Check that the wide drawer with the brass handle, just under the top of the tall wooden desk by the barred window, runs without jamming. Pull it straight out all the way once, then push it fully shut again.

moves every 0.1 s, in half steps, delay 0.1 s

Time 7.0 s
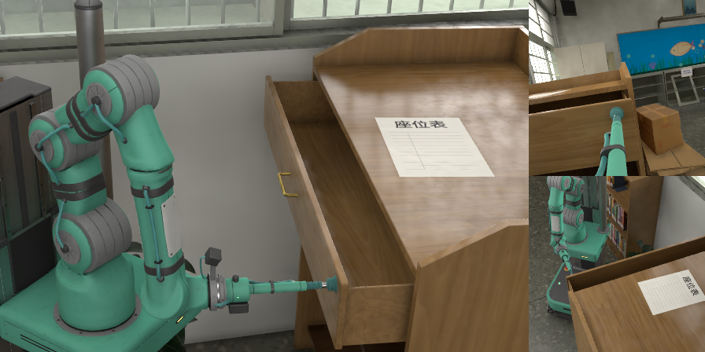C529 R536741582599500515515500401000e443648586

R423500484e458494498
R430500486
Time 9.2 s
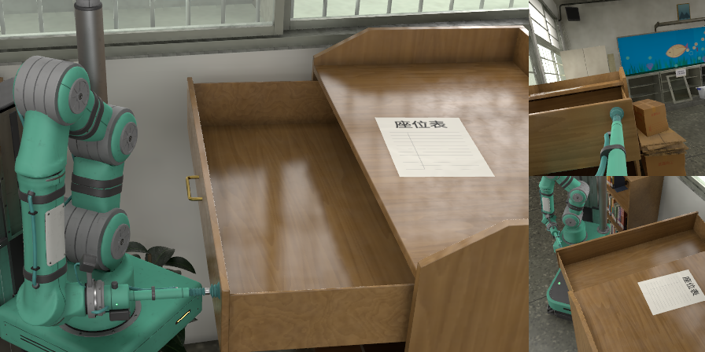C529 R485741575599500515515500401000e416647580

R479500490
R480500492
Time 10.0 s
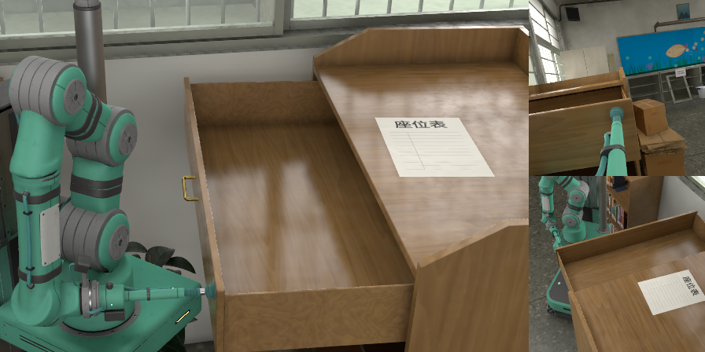C529 R482741574599500515515500401000e415647580

R500500497
hold
R504500496500500500530
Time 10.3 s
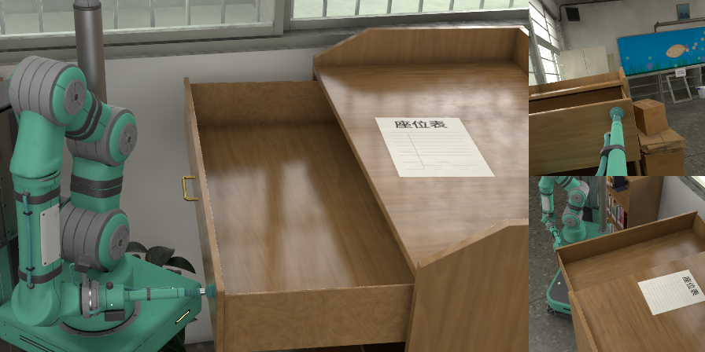C529 R483741574599500515515500401000e415647580

R517500497e512500514
R535500501
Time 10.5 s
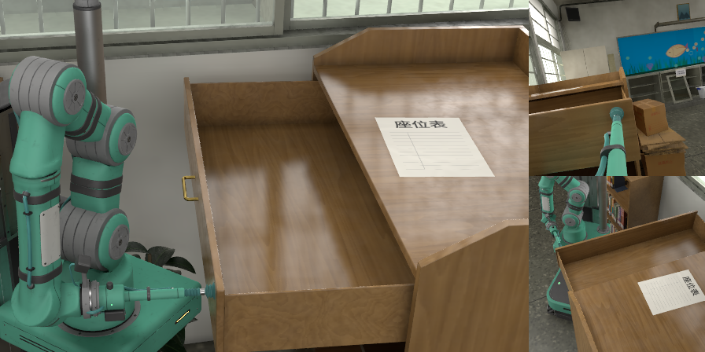C529 R483741574599500515515500401000e415647580

R557500505
R562500510
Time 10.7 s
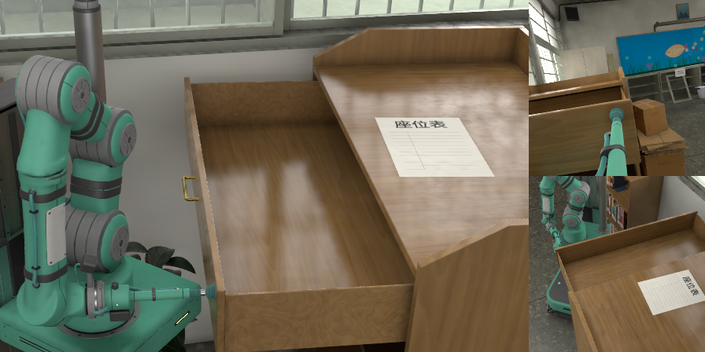C529 R487741574599500515515500401040e417647582

R561500509
R562500510
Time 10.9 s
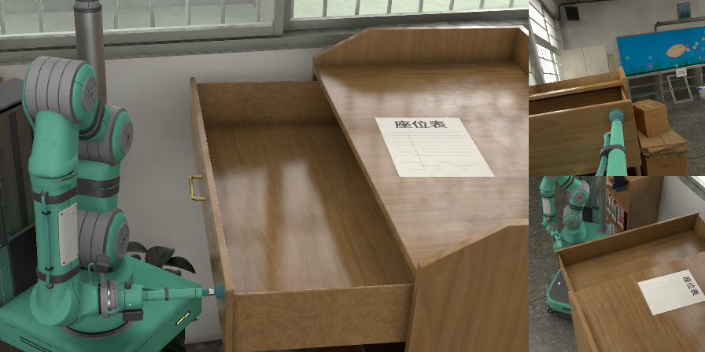C529 R492741575599500515515500401040e419647582

R561500509
R561500509
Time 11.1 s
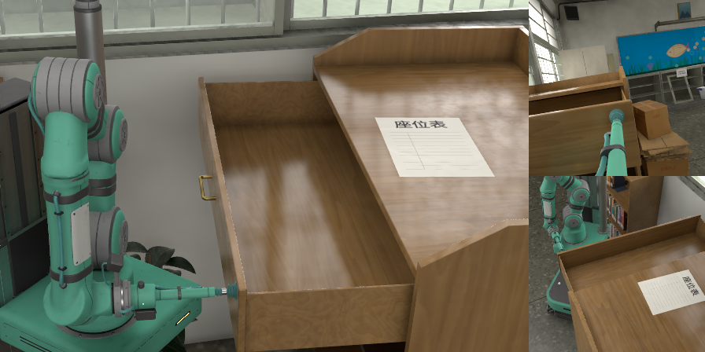C529 R498741576599500515515500401040e422647582

R561500509
R561500509
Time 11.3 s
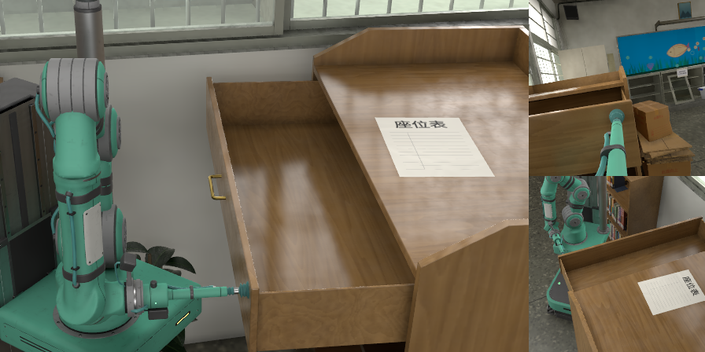C529 R503741577599499515515500401040e425647582

R562500510
R562500510
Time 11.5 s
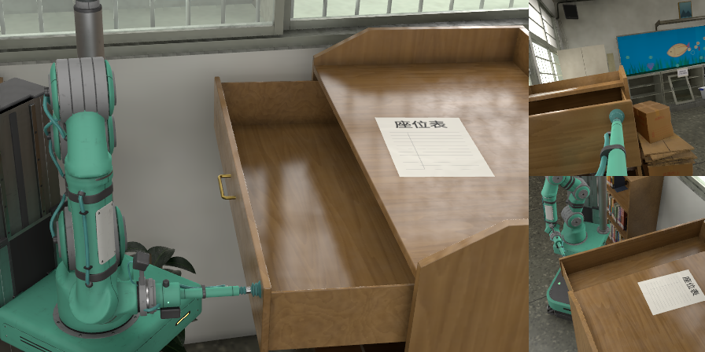C529 R509741578599500515515500401040e428647582

R565500510
R568500510
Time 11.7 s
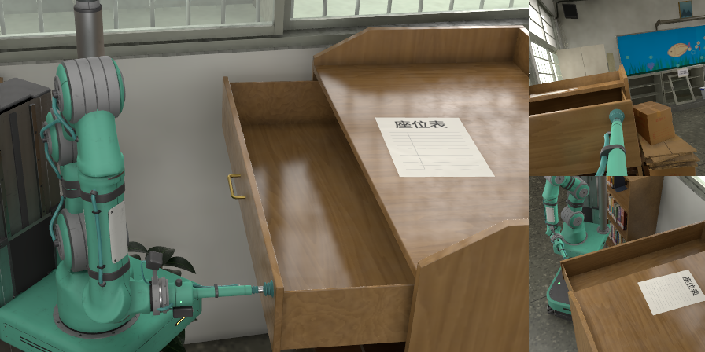C529 R514741578599500515515500401040e431647583

R570500511
R572500511
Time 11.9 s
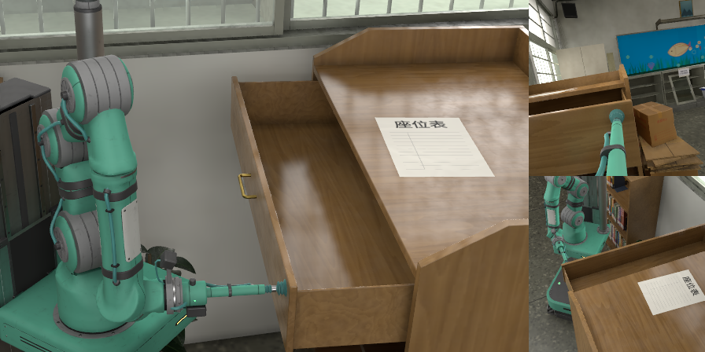C529 R521741579599500515515500401040e434647584

R578500514
R584500514
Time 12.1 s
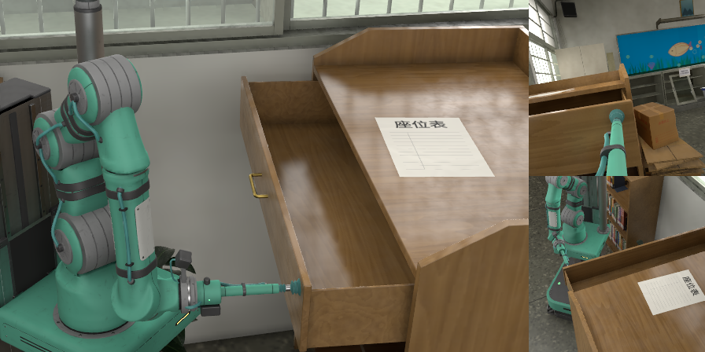C529 R527741580599500515515500401040e437648585

R594500515
R605500518
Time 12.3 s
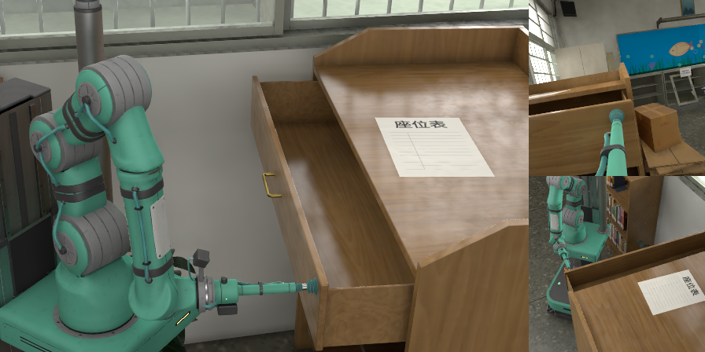C529 R535741581599500515515500401040e440648586

R612500519
R615500519
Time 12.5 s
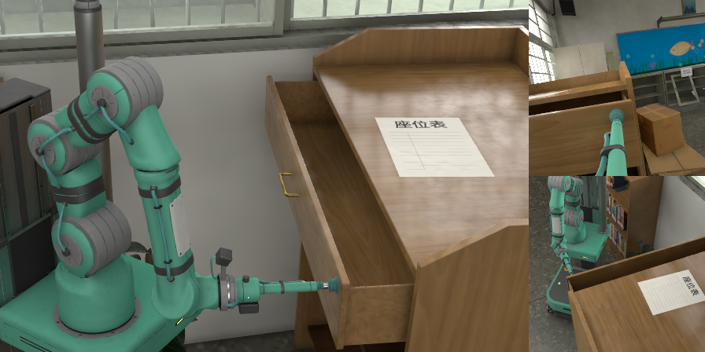C529 R546741583599500515515500401040e445649586

R608500518
R598500517
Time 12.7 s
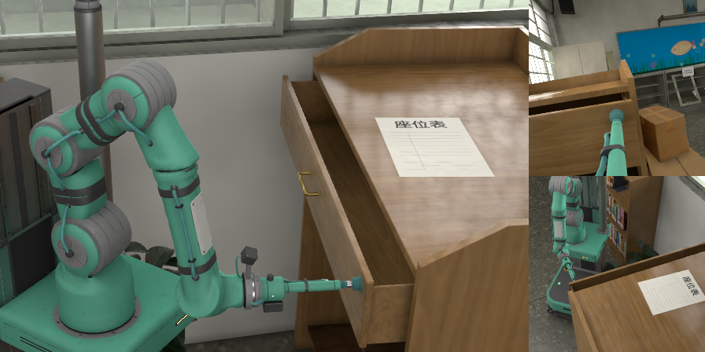C529 R557741585599500515515500401040e450651587

R582500515
R568500513
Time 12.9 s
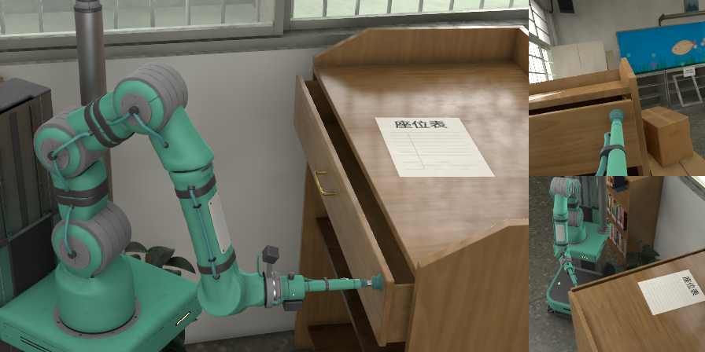C529 R565741586599500515515500401040e455652588

R554500510
R543500508
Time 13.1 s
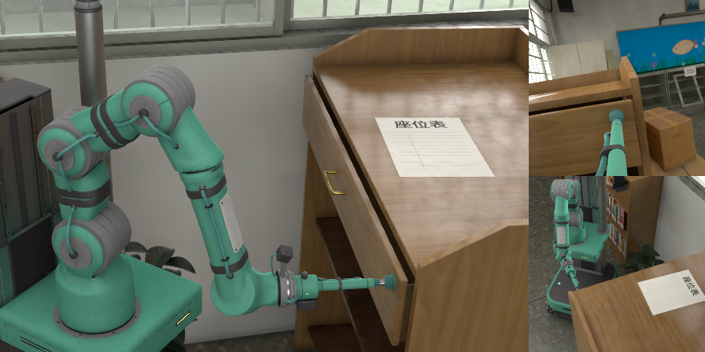C529 R571741587599500515515500401040e458653588

R534500508500500500500
R530500507
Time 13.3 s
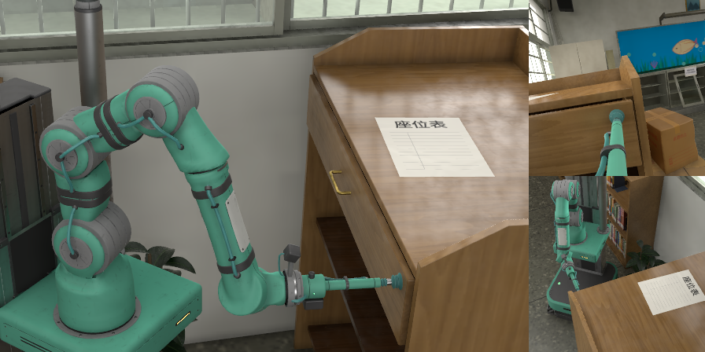C529 R573741587599500515515500401040e460654588

R526500505
R523500505
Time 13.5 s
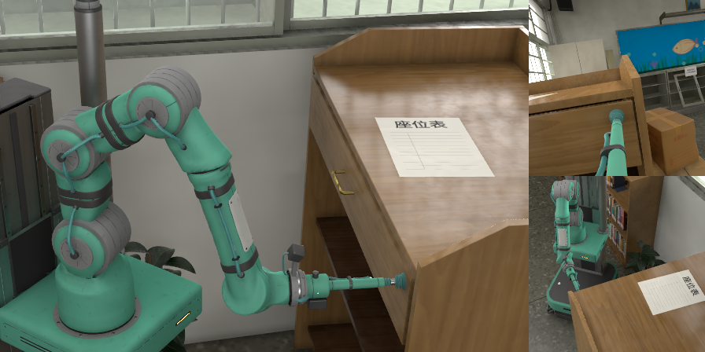C529 R575741587599500515515500401040e461654588

R520500505
hold
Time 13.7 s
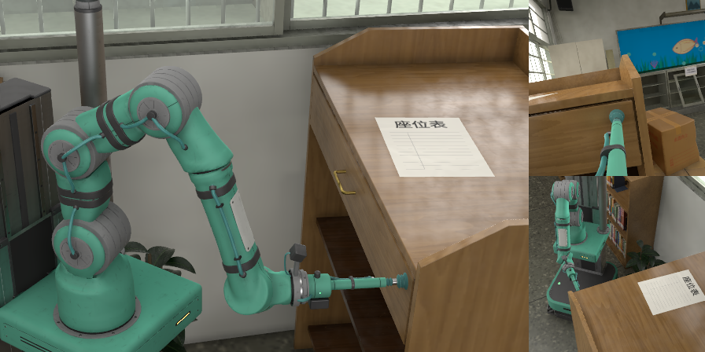C529 R576741587599500515515500401040e461654588

hold
R501500501
R480500498
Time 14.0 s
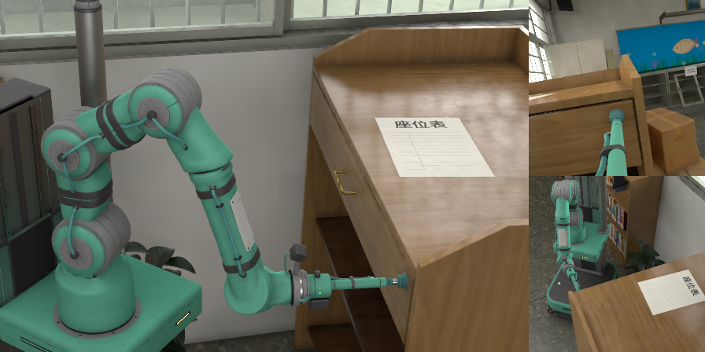C529 R575741587599500515515500401040e461654589

R449500492
R423498490
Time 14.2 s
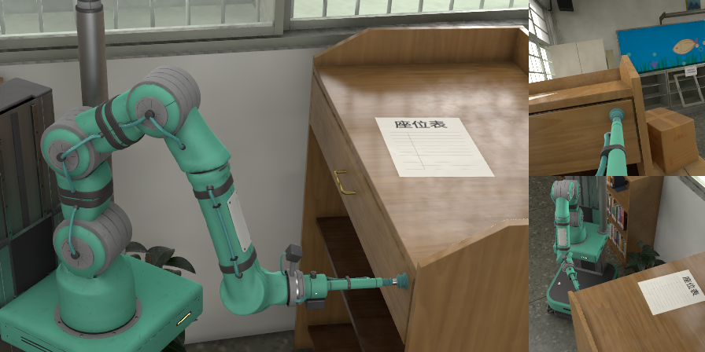C529 R572741587599500515515500401040e460654588

R413498486
R416498486
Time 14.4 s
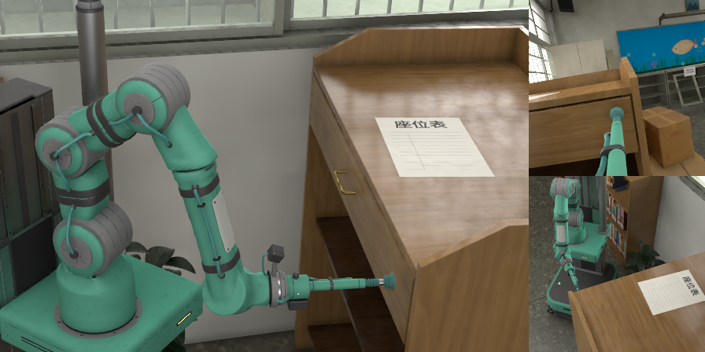C529 R563741586599500515515500401040e455652588

R428498489
R440498490
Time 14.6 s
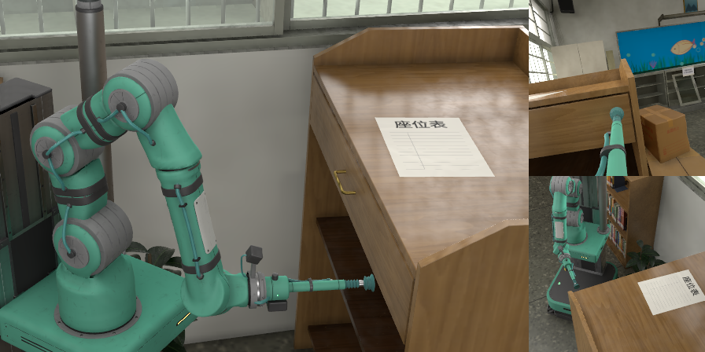C529 R554741585599500515515500401040e450651588

R457500492
R473500496
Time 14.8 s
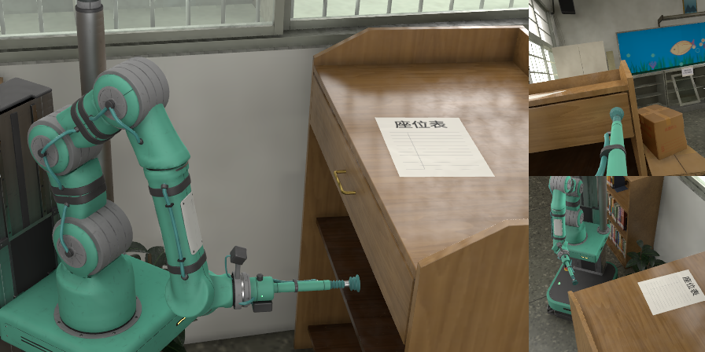C529 R548741584599500515515500401040e447650588

R487498499
hold
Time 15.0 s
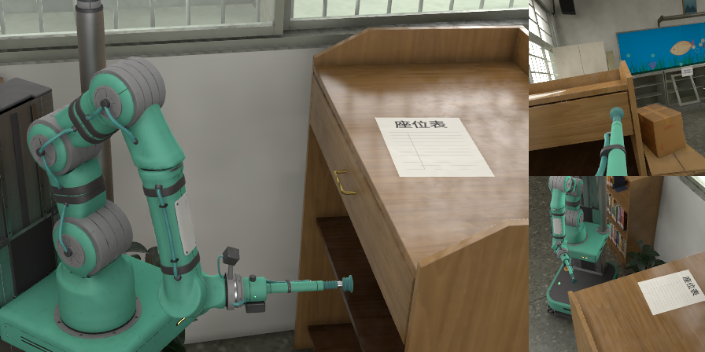C529 R546741583599500515515500401040e445650587

hold
hold
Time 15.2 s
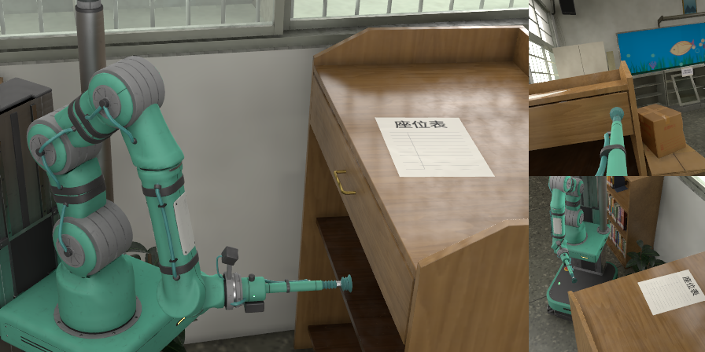C529 R545741583599500515515500401040e445650587

hold
hold
